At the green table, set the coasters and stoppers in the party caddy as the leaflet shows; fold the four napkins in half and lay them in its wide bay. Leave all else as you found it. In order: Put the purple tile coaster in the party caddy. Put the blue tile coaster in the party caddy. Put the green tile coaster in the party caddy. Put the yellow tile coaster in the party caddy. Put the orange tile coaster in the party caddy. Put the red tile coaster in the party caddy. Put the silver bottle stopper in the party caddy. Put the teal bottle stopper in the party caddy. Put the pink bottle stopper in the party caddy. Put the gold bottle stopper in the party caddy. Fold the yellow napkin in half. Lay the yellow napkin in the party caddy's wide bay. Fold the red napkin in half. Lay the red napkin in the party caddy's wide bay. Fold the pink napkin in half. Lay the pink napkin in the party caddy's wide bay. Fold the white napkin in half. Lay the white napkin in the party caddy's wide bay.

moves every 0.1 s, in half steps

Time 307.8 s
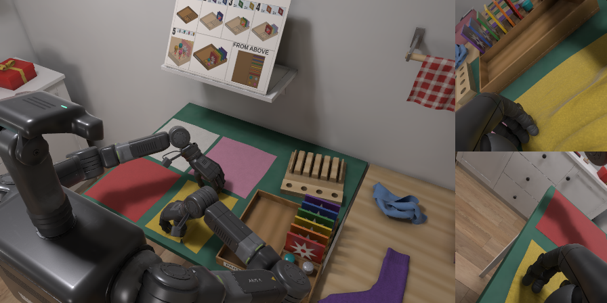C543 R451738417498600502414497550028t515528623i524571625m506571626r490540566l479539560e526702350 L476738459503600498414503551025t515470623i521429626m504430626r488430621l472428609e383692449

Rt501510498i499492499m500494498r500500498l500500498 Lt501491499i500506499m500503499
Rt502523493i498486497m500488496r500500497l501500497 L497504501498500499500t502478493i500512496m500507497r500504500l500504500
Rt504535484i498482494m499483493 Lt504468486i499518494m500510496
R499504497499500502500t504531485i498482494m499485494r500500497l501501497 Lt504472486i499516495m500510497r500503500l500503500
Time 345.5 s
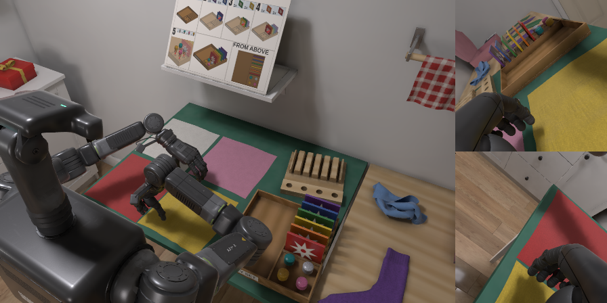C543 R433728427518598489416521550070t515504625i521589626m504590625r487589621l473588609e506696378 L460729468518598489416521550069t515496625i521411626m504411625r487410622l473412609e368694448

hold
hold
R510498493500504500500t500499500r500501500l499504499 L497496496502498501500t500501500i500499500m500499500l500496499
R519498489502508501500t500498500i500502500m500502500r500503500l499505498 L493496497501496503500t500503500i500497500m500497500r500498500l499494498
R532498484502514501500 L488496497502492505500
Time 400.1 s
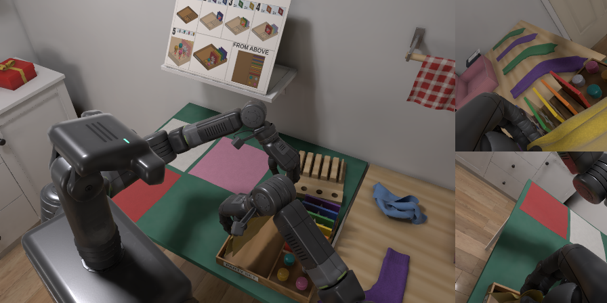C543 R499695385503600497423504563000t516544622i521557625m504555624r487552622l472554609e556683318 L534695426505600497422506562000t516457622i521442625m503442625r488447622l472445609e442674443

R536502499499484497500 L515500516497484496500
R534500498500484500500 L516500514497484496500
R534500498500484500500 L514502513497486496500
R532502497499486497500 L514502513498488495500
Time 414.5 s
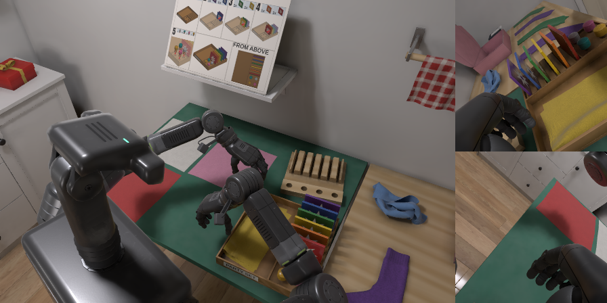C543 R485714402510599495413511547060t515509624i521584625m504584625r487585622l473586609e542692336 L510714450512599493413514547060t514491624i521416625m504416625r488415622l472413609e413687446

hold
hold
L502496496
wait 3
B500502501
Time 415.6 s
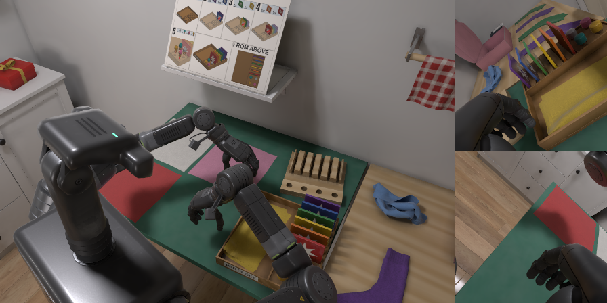C543 R476714407509599496411510545060t515509624i521584625m504584625r487585622l473586609e536692341 L501714456512599494412513545060t514491624i521416625m504416625r488415622l472413609e405687450

B490544518
B489551521
B488556523
B487559525
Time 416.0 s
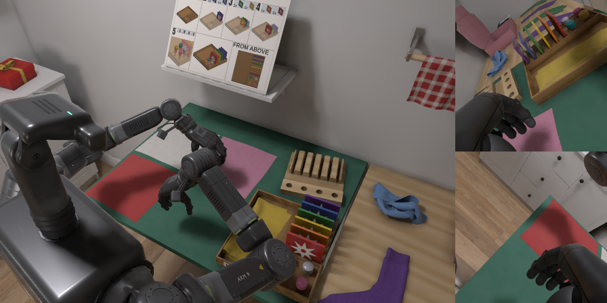C543 R452714422510599496409511540060t515509624i521584625m504584625r487585622l473586609e517692358 L474714472513599494409514539060t514491624i521416625m504416625r488415622l472413609e380687459

B486562526
B485564526
B485563526
B486562526
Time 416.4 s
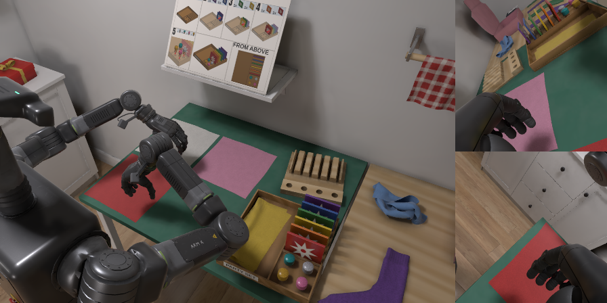C543 R421714437510599497406511532060t515509624i521584625m504584625r487585622l473586609e492692379 L439714488513599495406514532060t514491624i521416625m504416625r488415622l472413609e347687468

B487557524
B488553522
B489548519
B491540516
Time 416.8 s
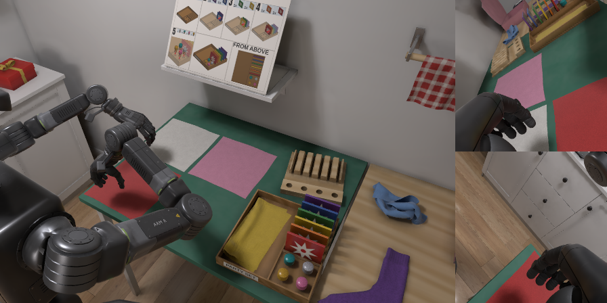C543 R396714448511599497404511526060t515509624i521584625m504584625r487585622l473586609e469692394 L410714500514599496404514526060t514491624i521416625m504416625r488415622l472413609e319687474

B493532513
B495523510
B497514506
hold
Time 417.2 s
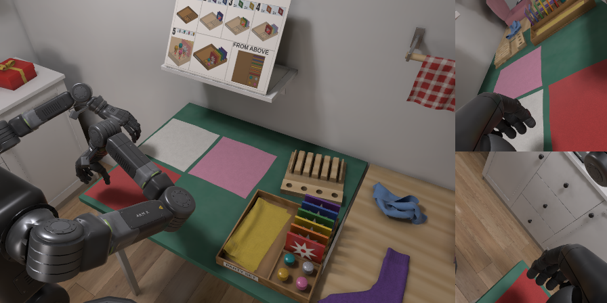C543 R385714452511599498404511524060t515509624i521584625m504584625r487585622l473586609e458692401 L398714504514599496404514523060t514491624i521416625m504416625r488415622l472413609e306687477

hold
hold
hold
hold
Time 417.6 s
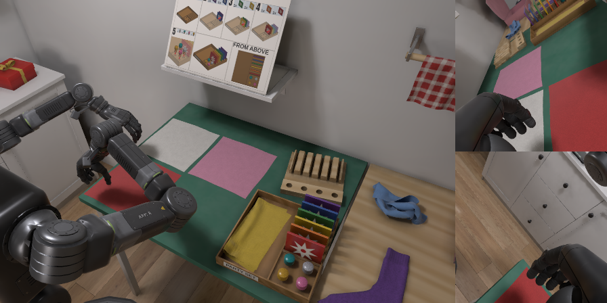C543 R386714451510599498404511524060t515509624i521584625m504584625r487585622l473586609e458692401 L399714504513599496404514524060t514491624i521416625m504416625r488415622l472413609e305687477

hold
hold
hold
R508500493500504500500m500501500l500501500 L498500490i500499500m500499500l500499500
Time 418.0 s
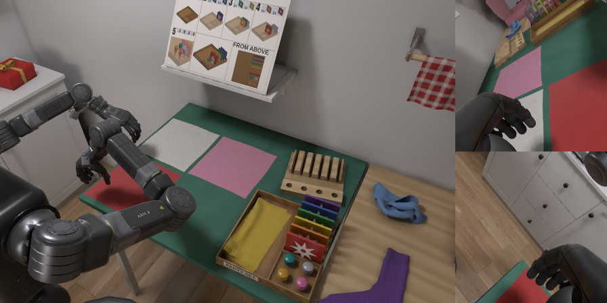C543 R386714451511599498404511524060t515509624i521584625m504584625r487585622l473587609e457692401 L399714504513599496404514524060t514491624i521416625m504416625r488415622l472413609e305687477

R514504489500508500500t500499500i500502500m500502500r500502500l500502500 L491502482501500503500t501502500i500498500m500498500r500498500
R524508482502514501500 L482506472502500505500l500499500
R532512475502520501500t500498500m500502500l500502500 L478508461503500508500t500502500i500498500m500498500r500497500l500498500
R544518468499526502500t501497500i500502500m500502500r500502500l500502500 L471512449502500510500t500502500i500498500m500498500l501500500
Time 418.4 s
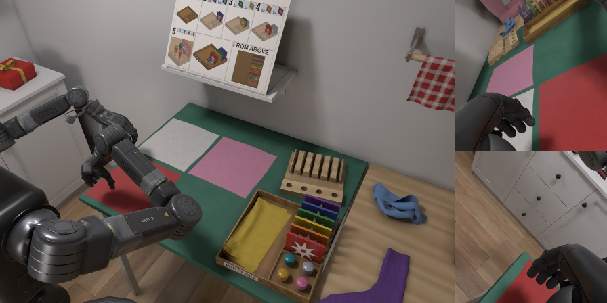C543 R391716448510599497407510535064t515508624i521586625m504587625r487587622l473590609e461694396 L395716498510600498403510524064t515493624i521414625m504414625r487413622l472411609e301687475

R551522462499530502500 L468514441503500512500t500502500i500497500m500497500r500498500l501500500
R551522462502532501500t500497500i500503500m500503500r500503500l500502499 L466516440503498512500t500503500i500497500m500497500r500498500l500497499
R550520464502530501500i500502500m500502500l500502499 L465514442502498510500r500498500l500498500
R547520467500530500500t500497500i500503500m500503500r500503500l500504499 L465516442502500510500t500503500i500497500m500497500r500497500l500497499
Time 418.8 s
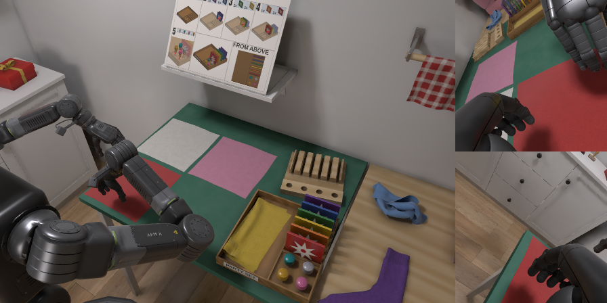C543 R402721440508600495417509555070t515505624i521589625m504589625r487590622l473588609e469698382 L387719486502600500403502523070t515496624i521411625m504411625r487410622l473409609e293687473

R544522468499528502500t500498500 L467518443502500510500t500503500l500497499
R534522474500524500500t500497500i500503500m500503500r500503500l499505498 L469520444502500510500t500503500i500498500m500498500r500497500
R526522481500520500500t500498500i500501500r500501500 L472522447501498507500i500498500m500498500
R515522487500516500500t500498500i500502500m500502500r500502499l499504499 L474526448500498504500l500499500
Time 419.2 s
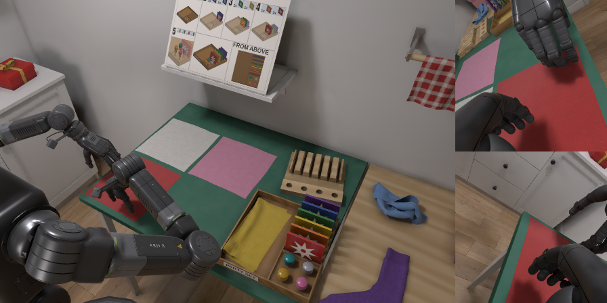C543 R408726436506600494427509568075t515502624i521592625m504592625r487592622l473591609e474700371 L381724475496600501403496522076t515498624i521408625m504408625r487407622l473406607e286688470

R509524491500514500500t500498500 L475528446500498504500t500502500m500498500r500499500
R505524494500512500500m500501500 L475530446500498504500i500499500r500499500
R505524494500512500500i500501500m500501500r500501500l500502499 L475530446500498504500i500499500r500499500l500498499
R505522494500510500500t500499500 L477528450r500499500
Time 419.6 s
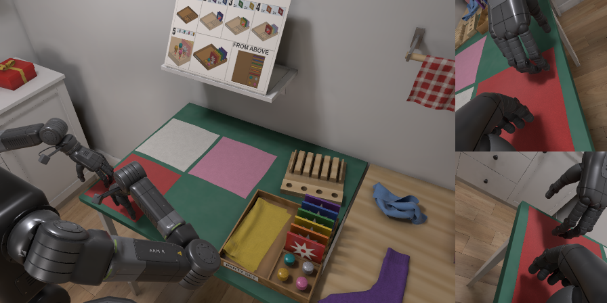C543 R409731435506600493433509574078t515500624i521593625m504593625r487594621l472595607e474703366 L376730465493600501402493521079t515500624i521407626m504406625r487406622l473407608e280689466

R504522495500510500500i500501500m500501500r500501500 L479526455501498503500i500499500m500499500r500499500
R504520497500508500500 L483524466501498503500
R502518496500506500500 L488522474
R502516496 L493518486
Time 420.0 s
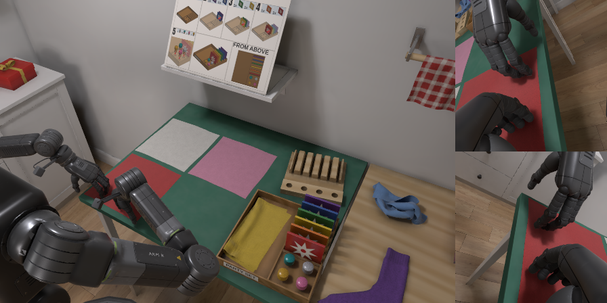C543 R410735434505600493438509578079t515499624i521594625m504594625r487594621l472596607e473705363 L372736457492600502402492520079t515500624i521406626m504406625r487405622l473407608e276690463

R501512498 L499514493
R501510498 L501510498
R500508500 L501508498
hold
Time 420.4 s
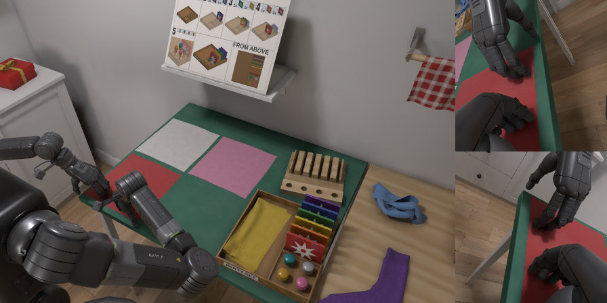C543 R410737434505600494438508578079t515499624i521594625m504593625r487595621l472596607e473705362 L372737457492600502402492520079t515500624i521406626m504406625r487405622l473407608e276690462

R501504498 L500504500
L500504500
Rm501502501 Lm501499501
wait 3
R500504500498500499500 L501504498
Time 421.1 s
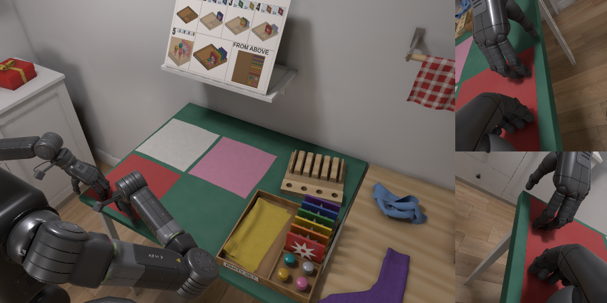C543 R410737434505600494438508578079t515499624i521594625m504594625r487594621l472596607e473705362 L372737457493600502402493520079t515500624i521406626m504407625r487405622l473407608e275690462

R497504501 L502504496m500498501
R495504502 L504504495
R495504502m500504500 L504504495
R495504502 L504504495m501495501
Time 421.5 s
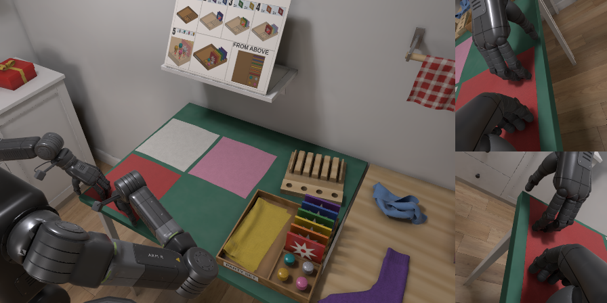C543 R409737435505600494438508578078t515499624i521594625m504591625r487595621l472596607e472706362 L373737457493600502402493519078t515500624i521406626m503409625r487405622l473407608e276691462

R495504502m501506501 L505504494m501494500
R492502503m501508501 L507504494m501493500
Ri500501500 L508504493m501492500
R494504504m501509501 L507504494m501491500
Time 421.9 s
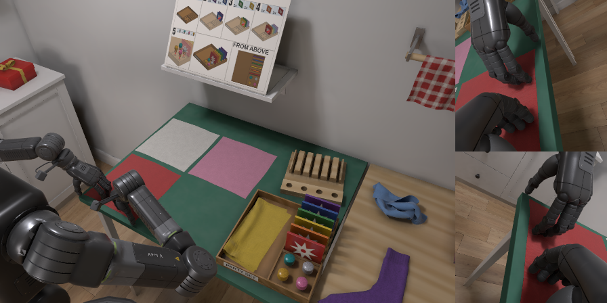C543 R408737435505600494438508578078t515499624i521594625m504591625r487595621l472596607e471706364 L374737456493600502402492519077t515500624i521407626m504408625r487405622l473407608e277692462

R494504504m501510500 L507504494m501491501
R494504504 L507504494
R494504504m501512500 L507504494i500497499m501492500
R494504504 L507504494
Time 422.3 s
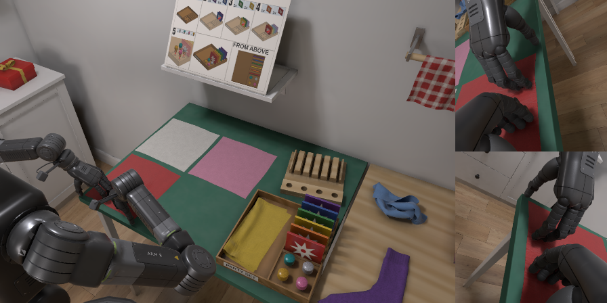C543 R407737436505600494438508578079t515499624i521594625m504592625r487595621l472596607e471707365 L375737455493600502402492519079t515500624i521405625m504407625r487405622l473407608e278693463

R492504503m501511500 L507504494i500499500m500490500
Rm501511500 L507504494i500501500
R495504502m501511500 L507504494
R494504504 L507504494i500501500
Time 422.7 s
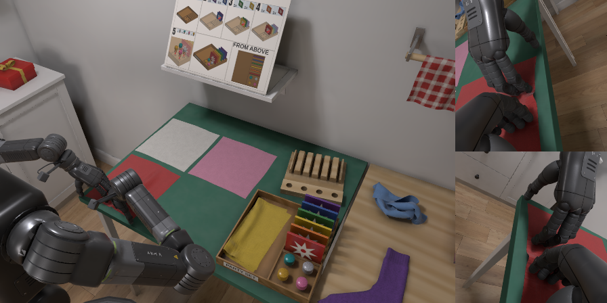C543 R406737437505600494438508578080t515499624i521594625m504594625r487595621l472596607e470707366 L376737455493600502402492519079t515500624i521406625m504407625r487405622l473406608e279693463

R492504503 L507504494m500490500
R492504503 L507504494
R492504503 L508504493
R494504504 L508504493m501490500
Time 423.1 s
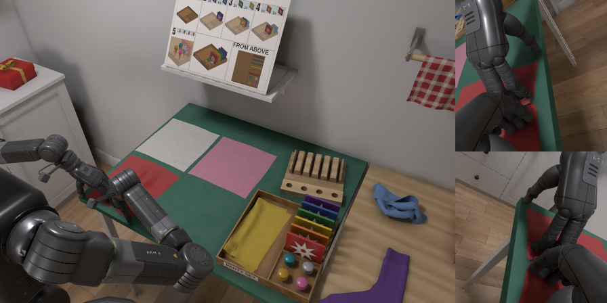C543 R405737437505600494438508578081t515499624i521594625m504596625r487595621l472596607e469707367 L377737454493600502402492519079t515500624i521406625m504406625r487405622l473406607e281694463

R494504504 L507504494
R494504504 L507504494
R492504503m501509500 L508504493
Rm501509500 Lm501489500
L507504494m502488500
hold
Lm502487499
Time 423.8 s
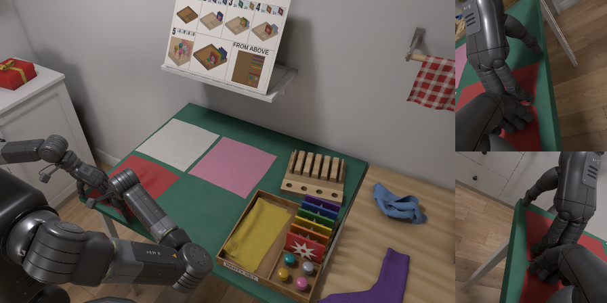C543 R404737438505600495439507579080t515499624i521594625m504593626r487595621l472596607e469708367 L378737454493600502402493518078t515500624i521406625m504408626r487405622l473406607e281695463

Rm501511499 Lm502486499
hold
R495504502 L507504494m502485499
R495502502m502511499 L507502494m502485498
R495498502 L507498494m502484498
R497494501 L505494494
R498490499m502511498 L504488495m502485498
R501486498m502508498 L501484498
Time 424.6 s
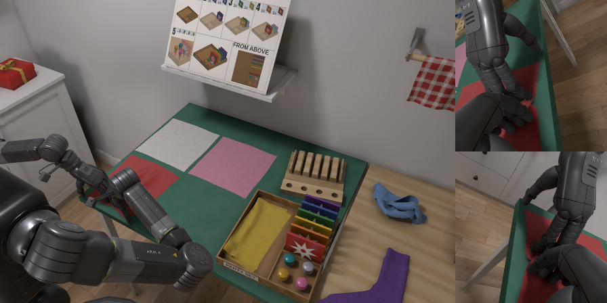C543 R404736437505600494439508579082t515499624i521594625m504598626r487595621l472596607e469707367 L377737454492600501402492518082t515500624i521406625m504400626r487405622l473406607e281694463

R504482495 L497480501
R510482493m502503498 L492478503m502495498
R514480493m501500498 L492478507m501499499
R519478498m499495500 L493478514m499507500
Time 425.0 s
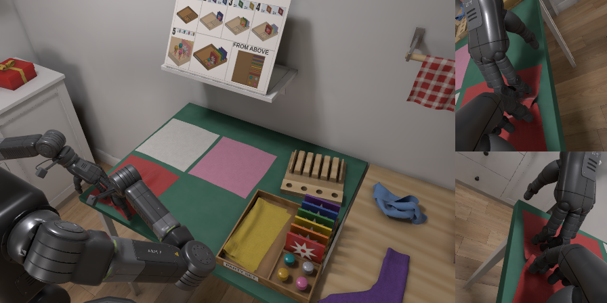C543 R406733436505600494438508578084t515499624i521594625m506603624r487595621l472596607e471705367 L376733455492600501402492519085t515500624i521406625m506394624r487405622l473406607e280692464

R523474507m498493501 L496474522m498511501
R529474514m499493501 L500474533
R534478527m499496501 L509478542m499506501
R537484539 L521482550
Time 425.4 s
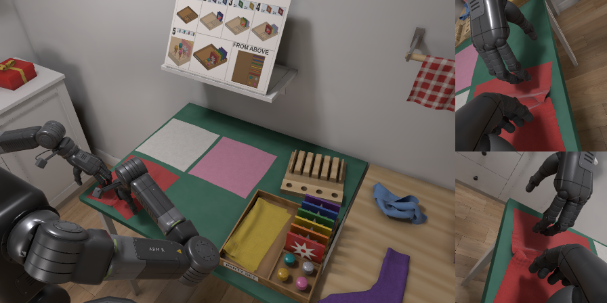C543 R412728439505600493438509578080t515499624i521594625m504595625r487595621l472596607e473702369 L376728462492600502402492520080t515500624i521406625m504404625r487405622l473406607e280689466

R540490552 L529490556
R540496556 L536498559
R542500562 L539500563
R541502563 L541500563502500501500e548498520
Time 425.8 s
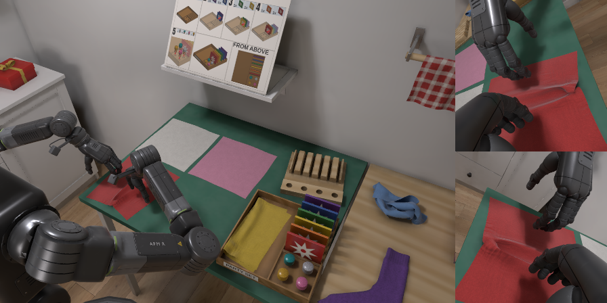C543 R420727451505600493438509578080t515499624i521594625m504595625r487595621l472596607e473699374 L383727474492600501402492520079t515500624i521406625m504406625r487405622l473406607e289690470

R545500565 L542500566
R543500564 L542500566
R542500562 L539500563
R538500560 L536500559
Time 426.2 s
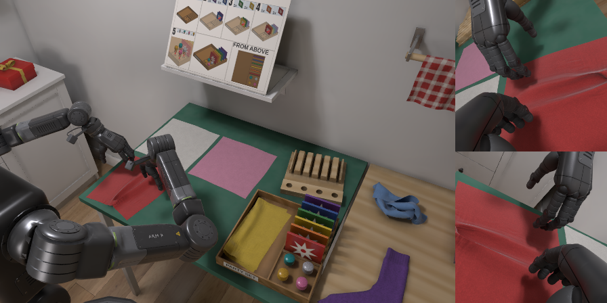C543 R429728465505600493438509578080t515499624i521594625m504595625r487595621l472596607e472696381 L391728488491600501402491520079t515500624i521406625m504406625r487405622l473406607e300690474

R534504554 L534504554
R533510548 L531512548
R527520537 L526518539
R520526529 L520524529
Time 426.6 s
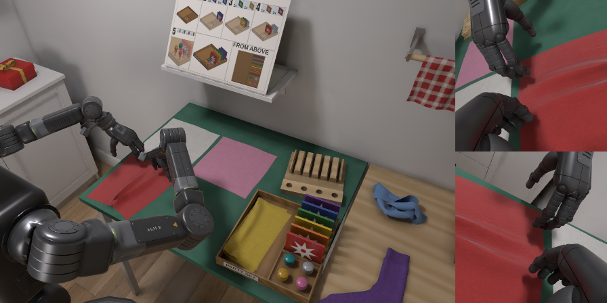C543 R436730476505600493438509578080t515499624i521594625m504595625r487595621l472596607e469693388 L398731499491600501402491520079t515500624i521406625m504406625r487405622l473406607e309690475

R513526519 L515524520
R510522511 L509522513
R505518504 L505518504
R502516501 L502516501
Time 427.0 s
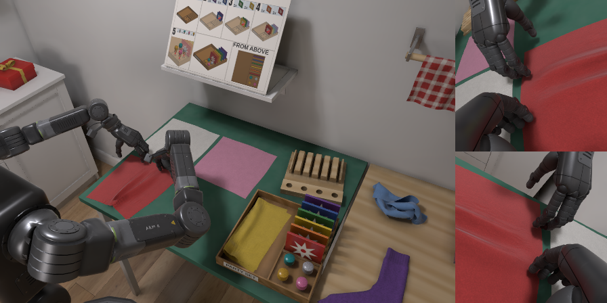C543 R438736479505600493438509578080t515499624i521594625m504595625r487595621l472596607e467694390 L400736502491600502402491520079t515500624i521406625m504406625r487405622l473406607e312691475

R501512498 L500512500
R501508498 L501508498
L499506497
hold
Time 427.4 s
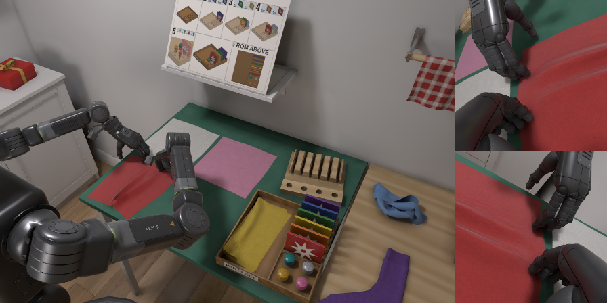C543 R438737479505600494438508578080t515499624i521594625m504594625r487595621l472596607e466695389 L400737502492600502402492520079t515500624i521406625m504407625r487405622l473406607e313692474

R501504498
Lm501499501
hold
Lm501498501
hold
Rm500501501
L499504497
hold
R500504496 L500504496m500497500
R499504497m500502500 L503504495
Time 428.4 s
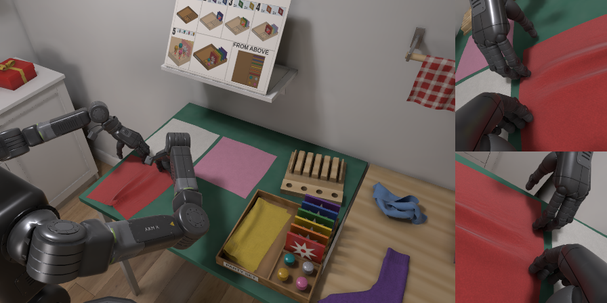C543 R438737479505600494438508578080t515499624i521594625m504593625r487595621l472596607e466695389 L400737502492600502402492519079t515500624i521406625m504407625r487405622l473406607e312692474

R496504498 L503504493
R496504500 L505504494m500496501
R496504500m500503501 L506504492m500495501
R494504499m500505501 L506504492m500494501
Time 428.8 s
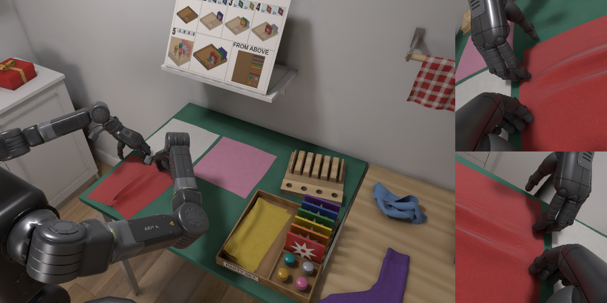C543 R437737480505600494438508578078t515499624i521594625m504591625r487595621l472596607e466695390 L401737502492600502402492519077t515500624i521406625m504410625r487405622l473406607e313692474

R494504499 L506504492m500492501
R494504499m501507501 L507504490
R491504500m501508501 L507504490m501490501
R491504500m501510501 L507504490m501489501
